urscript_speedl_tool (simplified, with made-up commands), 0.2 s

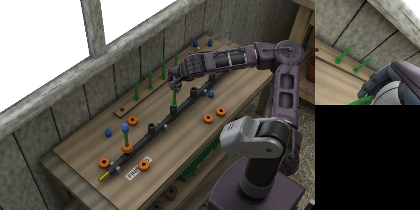R 65 899 897, 3 100 2, -48 0 88, 7, tips 12 28 104, 20 48 105, 5 47 105, -8 34 53, -18 34 48. Base. Camera 1960, 0 74 67, 100 -1 0

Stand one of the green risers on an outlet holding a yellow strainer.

speedl(in_tool([0.004, 0.001, 0.038, 0.00, 0.00, 0.00]), a=5)
rq_move(255)
set_thumb([0.001, 0.025, -0.008])
set_index([0.000, -0.006, -0.001])
set_middle([-0.002, -0.008, -0.005])
set_ring([0.000, 0.000, -0.009])
set_little([-0.001, 0.001, -0.006])
set_base([0.000, 0.000, 0.00])
